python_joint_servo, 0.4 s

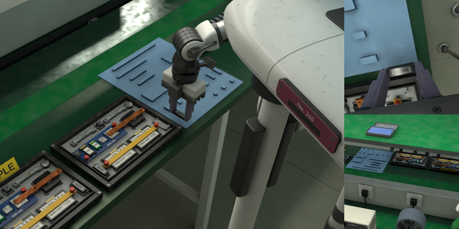R joints 55 102 -103 139 -92 73 -31, 548 68 40, 1 0 -100, -91 -41 -1, 41. Torso joints 577. Base. Camera -419 656 1040, 64 -37 -67, -44 -89 7
arm.servo_j([0.956, 1.781, -1.790, 2.433, -1.608, 1.268, -0.537])
arm.gripper.move(0.041)
torso.move(0.577)
base.move(0.000, 0.000, 0.000)

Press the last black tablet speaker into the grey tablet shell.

arm.servo_j([0.822, 1.791, -1.741, 2.398, -1.553, 1.295, -0.442])
arm.gripper.move(0.031)
